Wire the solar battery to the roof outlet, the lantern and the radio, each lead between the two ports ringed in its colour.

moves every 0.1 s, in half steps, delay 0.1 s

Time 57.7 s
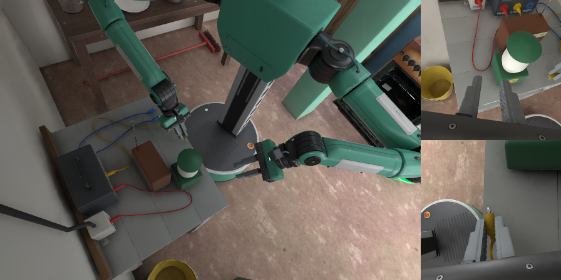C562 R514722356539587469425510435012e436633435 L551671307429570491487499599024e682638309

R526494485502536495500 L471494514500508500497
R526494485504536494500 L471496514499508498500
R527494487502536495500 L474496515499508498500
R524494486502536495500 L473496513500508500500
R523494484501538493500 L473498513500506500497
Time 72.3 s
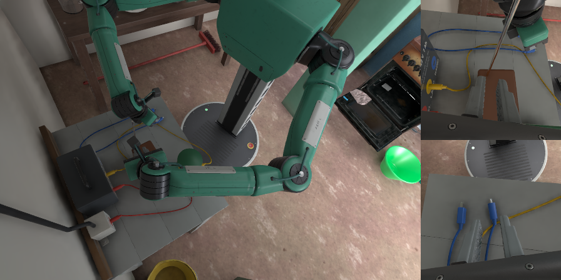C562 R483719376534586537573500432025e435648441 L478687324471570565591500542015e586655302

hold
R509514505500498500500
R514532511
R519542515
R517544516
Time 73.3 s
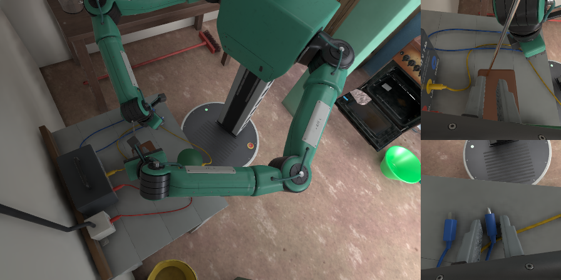C562 R488731380534586537574500433025e437654442 L478687324471571564591500542015e586655302

R501498502501500502475
hold
hold
hold
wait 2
R499482494499504498500 L503496501
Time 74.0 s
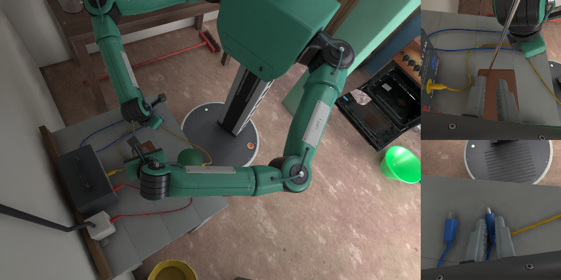C562 R488731380534586537574501433012e437654442 L478687324471571564591500542015e586655302

R496466487497512499500 L504496498501498502500
R497468486497522499500
R505478488499530498500 L504498498
R510486488497536499500e494496519
R510490488497538499500e494496519
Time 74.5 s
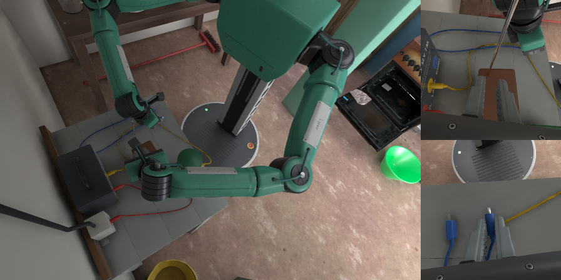C562 R488725376541587529560499420012e435652445 L478687324469570565590500543015e587655302

R510492488498538501500
R510492488498538501500 L502496499
R513492489498536501500
R511494490498536501500 L503498501498500501500
R512494488498538501500
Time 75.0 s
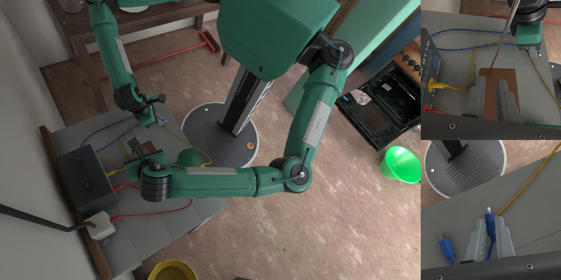C562 R490723373547587511527497404012e433651451 L478686323469570564590500543015e587655301

R510494488498538501500
R510494488500536500500
R510494488500536500500
R510496488501538502500
R510494488501538502500e497492508
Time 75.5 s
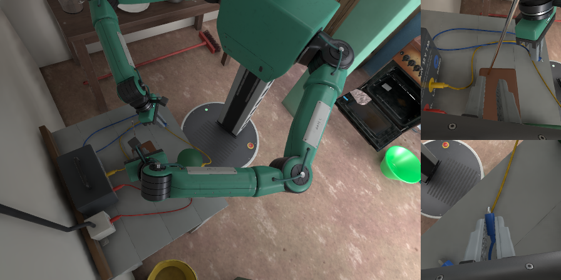C562 R492722369548588493491497400012e432652457 L478687323469570564590501543015e587655301

R509494487500536500500e497488504
R509494487500536500500e499496503 L503500501
R509494487501538502500
R509494487501538502500
R507494488500536500500
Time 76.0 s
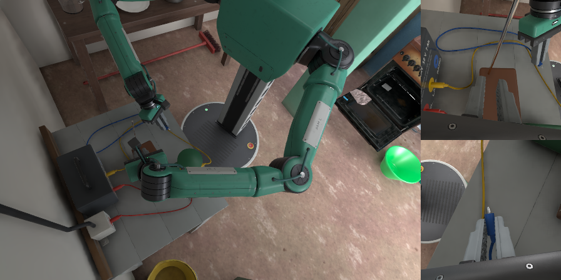C562 R495721365540588476453498412012e432650459 L478687323469570564590500543015e587655301

R507494488502536499500
R509494487502538499500
R509494487502538499500
R507496488502538499500 L504498503497500499500
R506496486500538500500
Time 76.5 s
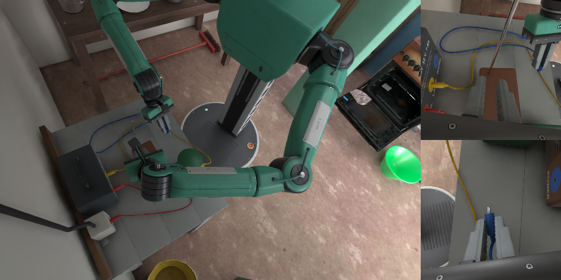C562 R496720362532588466427499431012e432650458 L478687323469571564590500543015e587655301

R507494488500536500500 L501498502500500500500
R507494488502536499500e505506482
R506496486502538499500e506510479
R507496488500538500500e507516479
R507496488500538500500 L504498503
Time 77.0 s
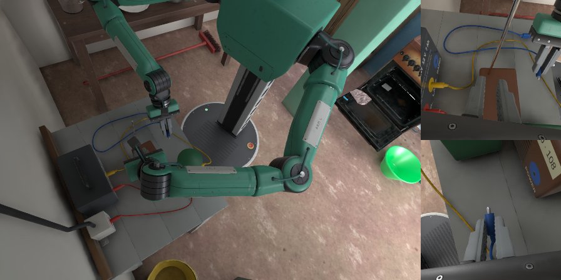C562 R497719357518589457408500461012e433653455 L478687324470571564590500543015e586655302

R507494488500538500500
R507496488500538500500
R505496488500536500500 L503500501
R504496489500536500500 L503500501501500502500
R506496490500538500500
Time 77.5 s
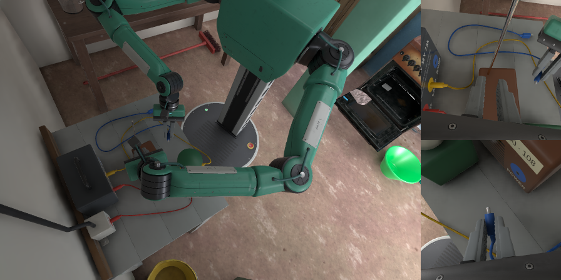C562 R499718353500589454400500500012e436660447 L478687324469571564590501543015e587656301

R506496490498538501500e516516465 L505498502
R506496490498538501500e517514463 L505500502
R505498491500538500500
R505498491500538500500
R505498491498536501500 L503500501500502500500
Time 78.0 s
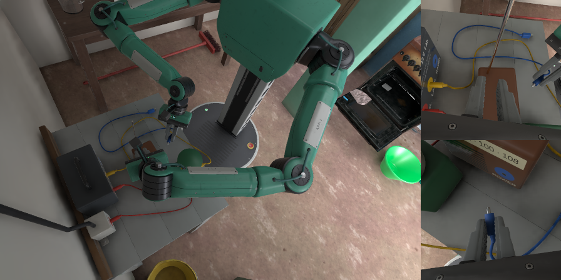C562 R500718351483588456407500536012e441665438 L478687324469571564590501543015e587656301

R505498491499536503500 L505502502
R503496492501538502500 L505502502
R503498492498538501500 L504502500
R504500494498536501500e524514466 L504504503
R503502492499536503500 L504506503
